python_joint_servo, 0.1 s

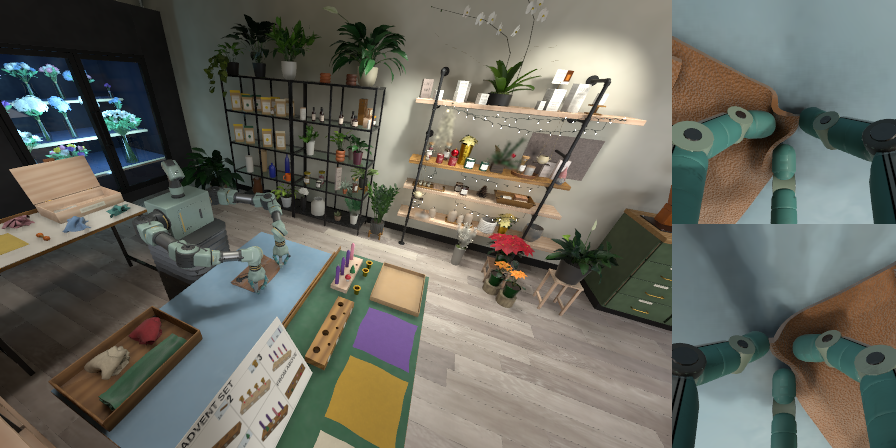R joints 89 14 -101 64 -115 95 79, 606 -87 14, 0 0 -100, -53 85 0, 22, tips 0 -20 146, 14 8 144, -17 10 146. L joints 92 22 -106 71 -110 91 84, 597 145 14, 0 0 -100, 47 88 0, 21, tips 0 20 146, 14 -8 144, -17 -10 146. Torso joints 286. Base. Camera 1324 -837 1039, -31 80 -51, 91 40 6
right.servo_j([1.557, 0.245, -1.760, 1.120, -2.004, 1.660, 1.382])
right.gripper.move(0.022)
right.move_thumb(0.000, -0.020, 0.146)
right.move_index(0.014, 0.008, 0.144)
right.move_middle(-0.017, 0.010, 0.146)
left.servo_j([1.607, 0.384, -1.849, 1.245, -1.924, 1.582, 1.461])
left.gripper.move(0.021)
left.move_thumb(0.000, 0.020, 0.146)
left.move_index(0.014, -0.008, 0.144)
left.move_middle(-0.017, -0.010, 0.146)
torso.move(0.286)
base.move(0.000, 0.000, 0.000)

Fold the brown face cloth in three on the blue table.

right.servo_j([1.551, 0.244, -1.761, 1.115, -2.003, 1.658, 1.379])
right.gripper.move(0.009)
right.move_thumb(0.000, -0.013, 0.143)
right.move_index(0.007, 0.004, 0.142)
right.move_middle(-0.007, 0.004, 0.142)
left.servo_j([1.602, 0.385, -1.851, 1.244, -1.924, 1.579, 1.459])
left.gripper.move(0.012)
left.move_thumb(0.000, 0.013, 0.144)
left.move_index(0.009, -0.005, 0.143)
left.move_middle(-0.008, -0.005, 0.143)
